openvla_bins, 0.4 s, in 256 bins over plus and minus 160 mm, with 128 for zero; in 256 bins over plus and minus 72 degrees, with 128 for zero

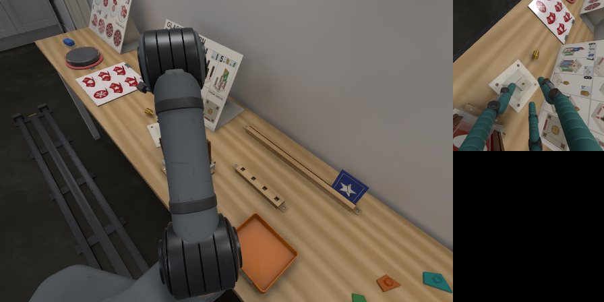R -208 -131 879, -30 14 94, -40 -92 1, 60. Base. Camera 1490, 2 -65 -76

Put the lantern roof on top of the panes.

128 130 131 128 129 132 119 128 128 128
